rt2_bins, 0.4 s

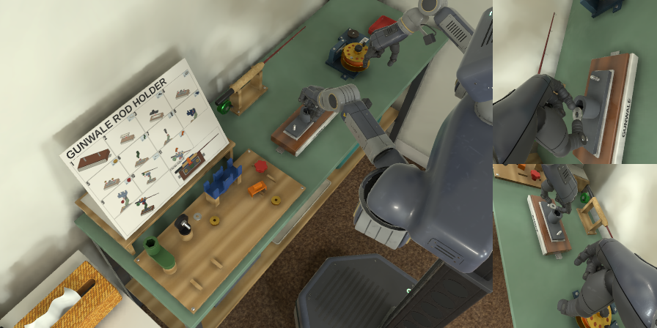R 403 -420 174, 0 0 -100, 71 70 0, 42, tips 15 8 125, 15 86 126, 6 43 75, -10 40 66, -21 39 60. L 488 -182 86, 24 21 -95, -72 70 -3, 9, tips 17 -29 107, 18 -62 108, 7 -44 67, -10 -42 60, -21 -40 54. Base. Camera 22 683 1252, 35 -42 -83, -77 -64 0

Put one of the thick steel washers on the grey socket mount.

0 128 128 128 128 128 128 143 128 128 128 128 128 128 128 128 128 128 128 128 128 128 128 144 78 119 126 129 126 255 128 128 128 128 128 128 128 128 127 127 128 127 128 128 127 128 128 128
